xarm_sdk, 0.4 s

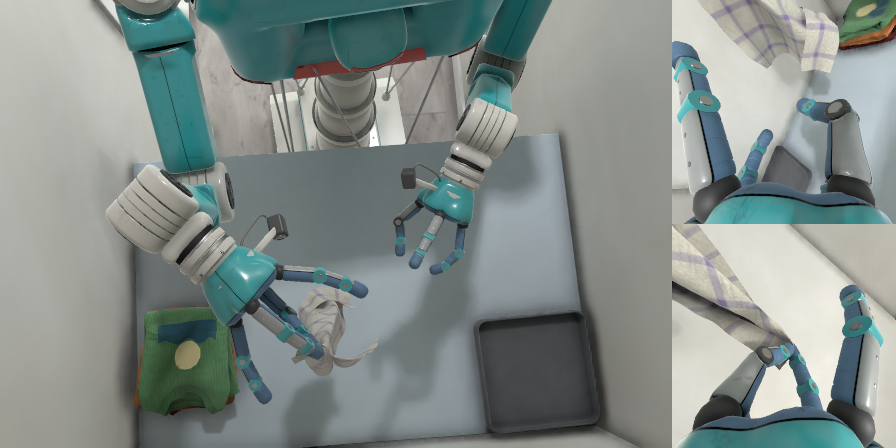R 527 -134 1347, 75 63 -18, 25 -2 97, 0, tips 0 6 120, 76 0 121, 0 9 127, -75 0 122. L 446 33 1110, 77 -55 -32, -61 -79 -11, 42, tips 0 28 123, 95 0 110, 0 -28 123, -96 0 109. Base. Camera 482 -100 1932, -13 2 -99, 16 99 0
right.set_servo_cartesian([526.9, -133.6, 1346.6, 100.7, -10.0, 128.3])
right.set_gripper_position(0)
right.move_thumb(0.0, 5.9, 119.9)
right.move_index(76.0, 0.0, 121.4)
right.move_middle(0.0, 9.2, 126.7)
right.move_ring(-75.5, 0.0, 121.6)
left.set_servo_cartesian([445.7, 32.9, 1109.8, -160.9, -69.9, -55.5])
left.set_gripper_position(284)
left.move_thumb(0.0, 27.5, 123.3)
left.move_index(95.0, 0.0, 109.7)
left.move_middle(0.0, -28.0, 123.1)
left.move_ring(-96.0, 0.0, 108.8)
base.move(0.0, 0.0, 0.0)

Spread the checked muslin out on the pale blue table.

right.set_servo_cartesian([521.7, -133.9, 1347.0, 100.4, -10.4, 134.5])
right.move_thumb(0.0, 32.7, 91.7)
right.move_index(75.8, 0.0, 121.5)
right.move_middle(0.0, -38.7, 70.2)
right.move_ring(-76.3, 0.0, 121.1)
left.set_servo_cartesian([441.4, 34.4, 1112.0, -166.5, -71.2, -51.2])
left.set_gripper_position(282)
left.move_thumb(0.0, 28.2, 123.4)
left.move_index(96.9, 0.0, 108.0)
left.move_middle(0.0, -27.9, 123.1)
left.move_ring(-96.3, 0.0, 108.6)
